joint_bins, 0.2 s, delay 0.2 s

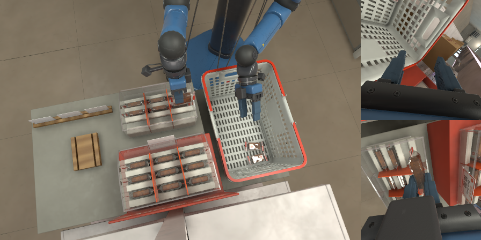R joints -27 29 99 5 -109 -101, 564 46 403, 24 21 -95, 73 60 32, 16. L joints -7 -18 120 -42 -62 -14, 467 301 301, 66 52 -54, 14 63 76, 56. Torso joints 666. Base. Camera 828 198 1210, -23 -13 -96, -48 88 0

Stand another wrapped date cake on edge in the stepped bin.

128 128 128 128 128 128 43 128 137 120 124 114 153 152 128 128 128 128
